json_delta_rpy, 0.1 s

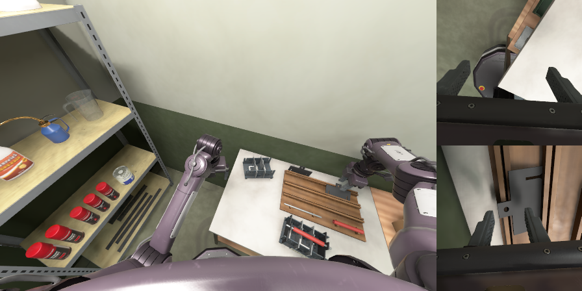R 426 -660 762, 0 0 -100, -90 44 0, 43. L 443 1 883, 0 0 -100, 0 -100 0, 110. Base. Camera 133 -9 1452, 65 -4 -76, -6 -100 0

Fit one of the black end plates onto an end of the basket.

{"right": {"position": {"x": 0.0, "y": 0.5, "z": -2.8}, "rotation": {"roll": 0.0, "pitch": -0.4, "yaw": 0.5}}}
